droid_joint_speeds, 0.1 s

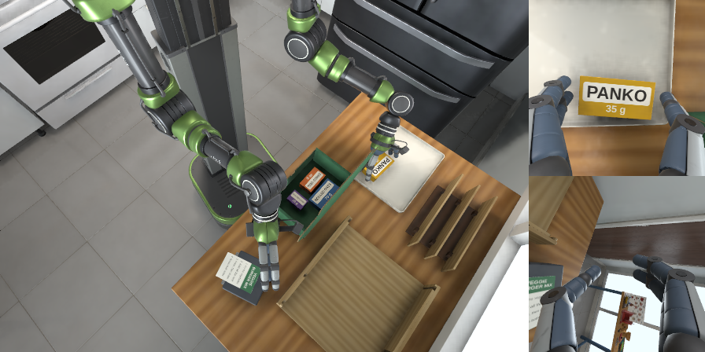R joints -13 5 104 -18 -88 39, 639 -215 263, 81 -45 -38, 33 -19 92, 45, tips 0 -32 146, 12 30 147, -12 30 147. L joints 27 3 78 45 -79 56, 522 340 39, 37 6 -93, 16 -99 0, 125, tips 0 72 145, 12 -70 147, -12 -70 147. Torso joints 817. Base. Camera 681 -261 993, -33 22 -92, 55 84 0

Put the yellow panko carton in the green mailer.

[0.00, 0.00, 0.00, 0.00, 0.00, 0.00, 0.64, 0.000, 0.000, 0.000, 0.000, 0.000, 0.000, 0.000, 0.000, 0.000, -0.01, 0.00, -0.02, 0.00, 0.02, -0.01, 0.01, 0.000, 0.000, 0.000, 0.000, 0.000, 0.000, 0.000, 0.000, 0.000, 0.000, 0.000, 0.000, 0.00]
